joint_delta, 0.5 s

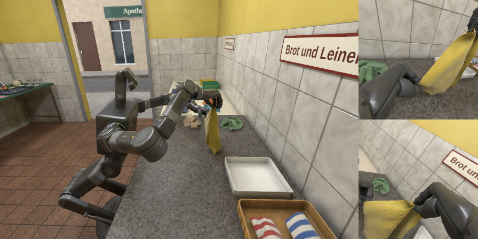R joints 123 45 -78 102 -105 59 -141, 584 -106 287, 42 23 -87, 78 40 48, 0, tips 13 39 125, 22 49 125, 5 50 126, -12 47 122, -28 49 109. L joints 94 46 -72 112 63 -47 85, 563 35 123, 7 -73 -68, -99 2 -13, 0, tips 13 -42 124, 21 -51 126, 1 -50 126, -13 -47 121, -28 -49 110. Torso joints 171. Base. Camera 381 -968 604, 1 91 -41, 100 -3 -3

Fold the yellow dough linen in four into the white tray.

R529469469454510524513501t506537481i497479490m500489494r500501500l500500500 L582500485457565440404500t507465481i498522490m503512494r500500500l500500500 T499 B500500500
